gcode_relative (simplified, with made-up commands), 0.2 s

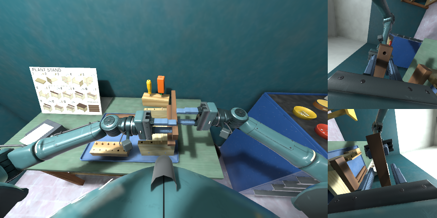R 378 -57 251, 2 100 1, 1 -1 100, 48. L 334 -31 250, -2 -100 1, 0 -1 -100, 31. Base. Head 0 45. Camera 111 0 560, 71 0 -71, 0 -100 0

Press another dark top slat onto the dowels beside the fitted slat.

T1 G91 G1 X0.0 Y0.0 Z0.0 A0.0 B0.0 C0.0 S7.6
T2 G91 G1 X0.0 Y0.0 Z0.0 A0.0 B0.0 C0.0 S0.0
